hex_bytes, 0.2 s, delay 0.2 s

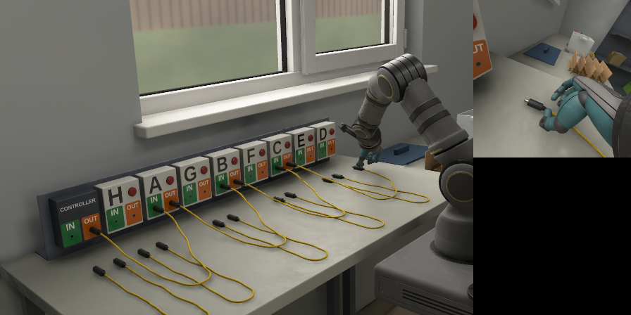R 373 469 1593, -26 89 37, 81 0 59, 11, tips 14 23 90, 14 56 92, 5 37 62. Base. Camera 487, -2 25 97, 100 6 0

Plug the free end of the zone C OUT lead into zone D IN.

7F9805826800800800F6A80080080080E7E6802800800800800800800
